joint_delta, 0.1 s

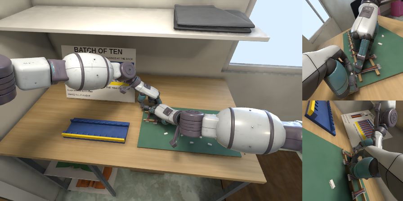R joints 83 49 -91 119 7 -48 45, 668 -67 19, 44 -9 -89, 64 73 24, 0, tips 44 96 117, 40 138 149, 7 49 80. L joints 108 29 -110 78 129 -44 -61, 736 2 20, -9 -3 -100, 0 100 -3, 4, tips 25 -40 133, 27 -73 135, 9 -56 79. Torso joints 469. Base. Head 0 46. Camera 200 0 631, 70 0 -71, 0 -100 0

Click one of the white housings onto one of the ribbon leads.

R518483481485541478468500t500500500i505477506m500500500 L499499501497501498499497t501493497i501507497m500500500 T499 B500500500
